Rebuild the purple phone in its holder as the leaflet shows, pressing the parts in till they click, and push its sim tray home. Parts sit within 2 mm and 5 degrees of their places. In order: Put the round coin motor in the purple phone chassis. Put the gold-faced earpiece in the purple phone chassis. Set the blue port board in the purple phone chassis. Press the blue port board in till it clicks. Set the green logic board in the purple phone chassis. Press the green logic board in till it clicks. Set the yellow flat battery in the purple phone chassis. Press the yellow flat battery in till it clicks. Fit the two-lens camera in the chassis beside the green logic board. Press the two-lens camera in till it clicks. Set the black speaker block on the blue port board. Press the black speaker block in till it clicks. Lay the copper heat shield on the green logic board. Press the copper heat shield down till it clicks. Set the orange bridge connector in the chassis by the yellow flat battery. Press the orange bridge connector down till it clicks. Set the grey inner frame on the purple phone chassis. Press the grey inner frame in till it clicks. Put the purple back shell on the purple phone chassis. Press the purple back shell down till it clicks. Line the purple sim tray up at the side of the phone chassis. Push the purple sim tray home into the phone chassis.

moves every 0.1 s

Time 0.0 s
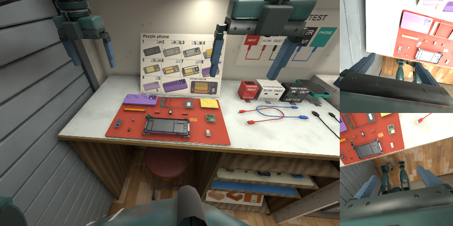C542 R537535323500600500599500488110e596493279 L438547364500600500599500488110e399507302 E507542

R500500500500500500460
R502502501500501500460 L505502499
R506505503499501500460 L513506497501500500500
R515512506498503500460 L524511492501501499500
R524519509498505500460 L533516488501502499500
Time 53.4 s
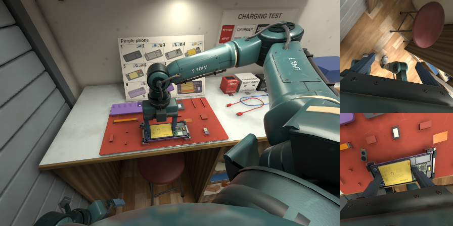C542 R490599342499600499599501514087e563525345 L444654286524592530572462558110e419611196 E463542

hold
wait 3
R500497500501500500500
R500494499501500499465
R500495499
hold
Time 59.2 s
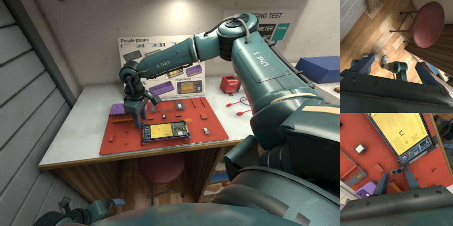C542 R469602355499600499474499403044e539522348 L444654286524592530572462558110e419611196 E463542

R500505500
R500504500
R500503500
R500503500
R500502500
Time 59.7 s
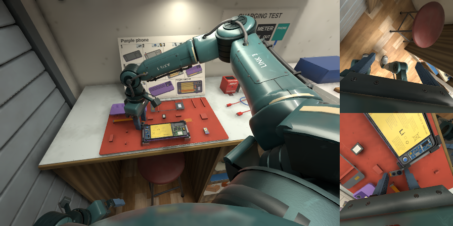C542 R469604355499600499474499403044e539523348 L444654286524592530572462558110e419611196 E463542

R500500500
hold
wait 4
R500500500500500500497
hold
R500500500500500500497
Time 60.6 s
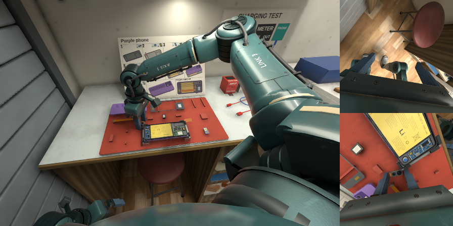C542 R469604355499600499474499403041e539523348 L444654286524592530572462558110e419611196 E463542

hold
R500500500500500500497
hold
R500500500500500500497
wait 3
R500493500
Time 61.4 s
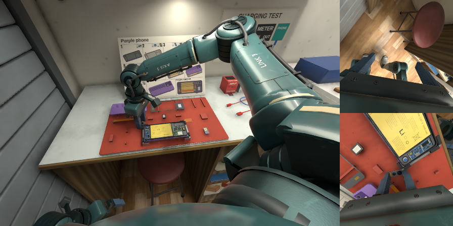C542 R469604355499600499474499403034e539523348 L444654286524592530572462558110e419611196 E463542

R501486500500499500500
R504476499500494500500
R508471499500487500500
R515477498500478500500
R521490497500470500500
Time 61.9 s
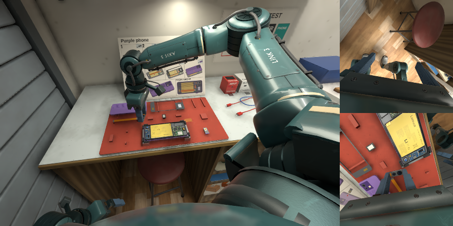C542 R472593355499600499493499400034e545519347 L444654286524592530572462558110e419611196 E463542

R523497497500466500500
R523499497500466499500
R523500497500466499500e522501497
R524500497500466500500e523501496
R524500497500466500500
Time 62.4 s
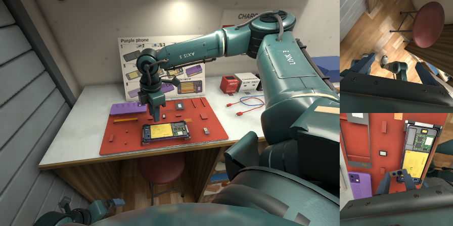C542 R485592353499600500553500415034e558520346 L444654286524592530572462558110e419611196 E463542

R523500497500466500500
R523500497500465500500
R523500497500466500500
R523500497500466500500
R523500497500466500500
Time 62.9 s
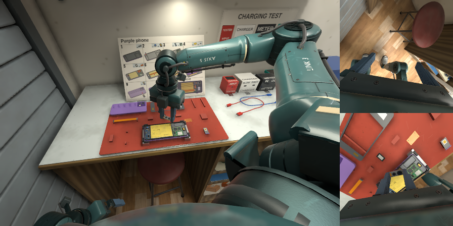C542 R497593351499600500593501464034e571524342 L444654286524592530572462558110e419611196 E463542

R523500497500466500500e523504490
R522501497500467500500
R517505497500475499500
R511509498500484499500
R505507499
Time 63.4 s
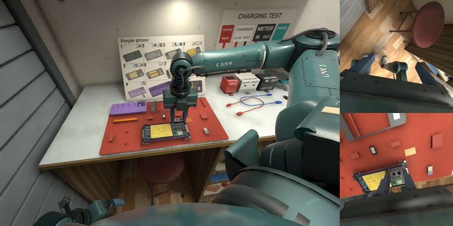C542 R507594349499600500599501513034e580528338 L444654286524592530572462558110e419611196 E463542

R501503500499498500500
hold
hold
hold
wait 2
R500503500
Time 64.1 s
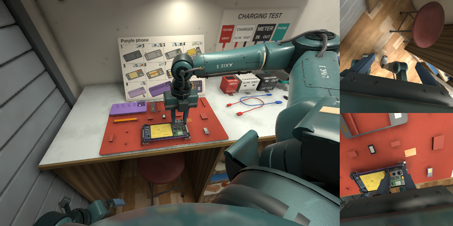C542 R507595349499600499599501515034e581528338 L444654286524592530572462558110e419611196 E463542

R500506499501500500500
R500507499
R500506500
hold
R500501500500500500507
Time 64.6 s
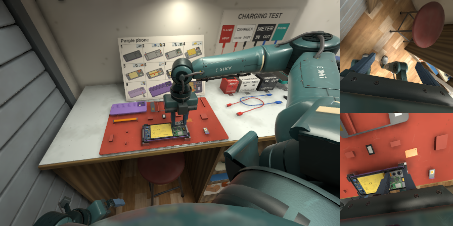C542 R507598349499600500599501515034e580529338 L444654286524592530572462558110e419611196 E463542

hold
hold
hold
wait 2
R500497501500501500500
R499496502499501500460
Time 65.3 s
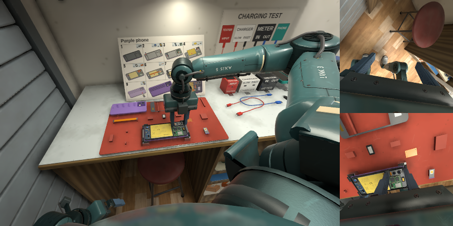C542 R507597350499600500599501514041e580529338 L444654286524592530572462558110e419611196 E463542

R499497502
hold
hold
hold
hold
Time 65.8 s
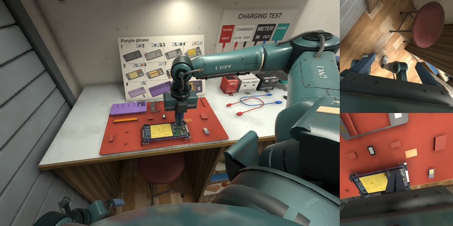C542 R507597350499600499599501514000e580528338 L444654286524592530572462558110e419611196 E463542

hold
hold
hold
R500503500
R500507500
R500509500
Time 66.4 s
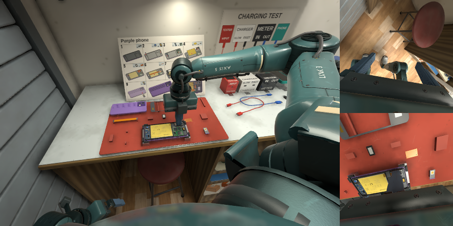C542 R507598350499600499599501514000e580529339 L444654286524592530572462558110e419611196 E463542

R500509500
hold
R501509500
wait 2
R500502500
R500495500
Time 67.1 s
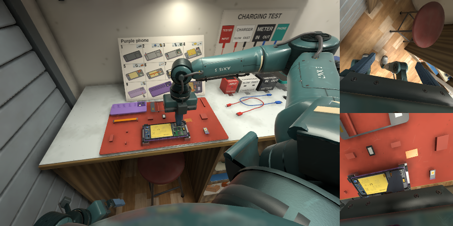C542 R507598350499600500599501514000e580529339 L444654286524592530572462558110e419611196 E463542

R500491500
R499488501
R493487507
R485487515500501500525
R477492523e474488511
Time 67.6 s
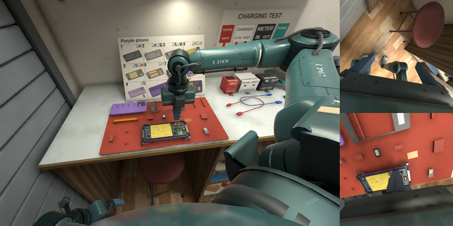C542 R504592353499600499599501514004e577527340 L444654286524592530572462558110e419611196 E463542

R473498529e466489513
R474504528500501500500
R479509522
R488510512
R495509505
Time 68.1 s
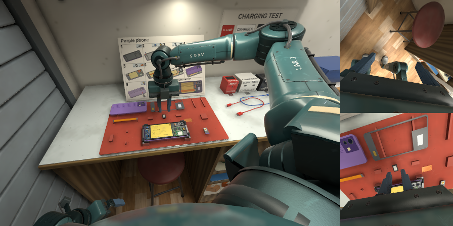C542 R492594365500600499599500512025e563524345 L444654286524592530572462558110e419611196 E463542

R499506501
hold
hold
hold
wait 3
R500504501
